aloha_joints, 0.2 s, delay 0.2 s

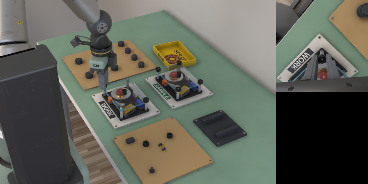R joints 14 36 -46 130 50 34 33, 268 -309 860, 0 0 -100, 75 -66 0, 17. Torso joints 529. Base. Camera -770 95 1657, 71 -36 -60, -46 -89 -2
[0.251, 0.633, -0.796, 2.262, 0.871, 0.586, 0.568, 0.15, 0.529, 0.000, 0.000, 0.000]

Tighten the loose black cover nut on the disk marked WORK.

[0.108, 0.746, -0.982, 2.262, 1.044, 0.710, 1.389, 0.11, 0.529, 0.000, 0.000, 0.000]
